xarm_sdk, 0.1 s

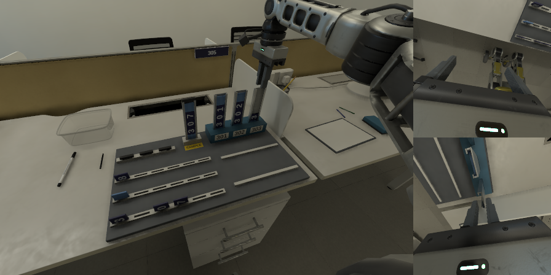R 588 -377 216, 0 0 -100, 100 0 0, 18. L 280 320 303, 0 0 -100, 0 -100 0, 110. Base. Head -18 42. Camera 120 -26 461, 71 -23 -67, -31 -95 0
right.set_servo_cartesian([587.9, -377.5, 216.1, 179.9, 0.1, 89.8])
right.set_gripper_position(138)
left.set_servo_cartesian([279.5, 320.4, 303.2, 180.0, 0.0, 0.0])
left.set_gripper_position(850)
base.move(0.0, 0.0, 0.0)
head.move(-17.9, 42.1)

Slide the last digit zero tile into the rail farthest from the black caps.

right.set_servo_cartesian([587.8, -377.4, 216.2, 180.0, 0.0, 89.9])
left.set_servo_cartesian([279.3, 320.4, 303.3, 180.0, 0.0, 0.0])
base.move(0.0, 0.1, 0.0)
